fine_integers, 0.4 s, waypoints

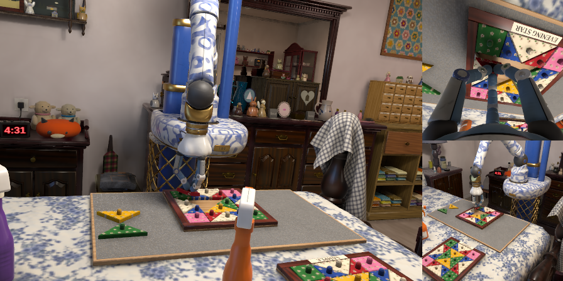R 445 -138 66, 1 0 -100, 30 95 0, 5, tips 0 -10 145, 10 5 146, -9 5 146. Base. Camera 1337 -452 388, -91 37 -20, 35 93 10
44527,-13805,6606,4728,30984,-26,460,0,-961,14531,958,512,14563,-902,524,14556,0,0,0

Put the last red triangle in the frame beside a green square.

44335,-14074,5908,4704,31017,-58,0,0,-821,14467,692,381,14444,-622,484,14452,-2,-11,-3
